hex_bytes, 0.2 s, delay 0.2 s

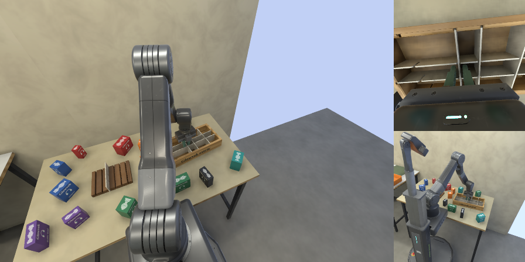R -63 718 617, 0 100 0, 86 1 51, 16. Base. Camera 769, 0 70 72, 100 0 0

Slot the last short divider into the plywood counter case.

7FC7C463F800800800DB6800800800
